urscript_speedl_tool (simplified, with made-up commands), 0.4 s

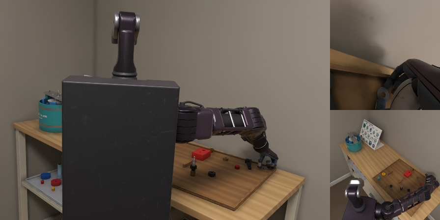R 487 540 1311, 1 100 0, 94 -1 33, 10, tips 15 22 91, 15 53 92, 5 36 60, -9 33 54, -18 33 49. Base. Camera 547, 2 22 97, 100 -7 0

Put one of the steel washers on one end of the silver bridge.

speedl(in_tool([0.002, 0.001, -0.040, 0.00, 0.00, 0.00]), a=5)
rq_move(236)
set_thumb([0.000, -0.006, 0.004])
set_index([0.000, 0.000, 0.000])
set_middle([0.000, 0.000, -0.006])
set_ring([0.000, 0.000, -0.006])
set_little([0.002, 0.000, -0.003])
set_base([0.000, 0.000, 0.000])
